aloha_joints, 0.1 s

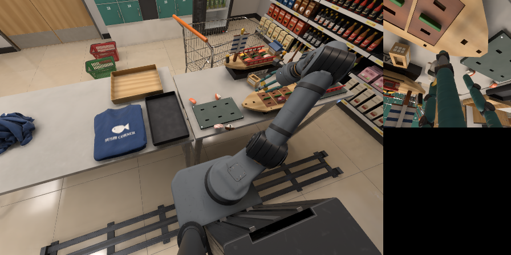R joints 73 -18 39 81 18 64 13, 497 -459 145, 49 14 -86, -85 28 -44, 71. Torso joints 723. Base. Camera 6 148 726, 50 -16 -85, -30 -95 0
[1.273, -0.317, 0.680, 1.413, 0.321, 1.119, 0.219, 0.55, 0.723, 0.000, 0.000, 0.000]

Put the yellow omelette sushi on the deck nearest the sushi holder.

[1.258, -0.283, 0.713, 1.368, 0.371, 1.162, 0.302, 0.52, 0.723, 0.000, 0.000, 0.000]
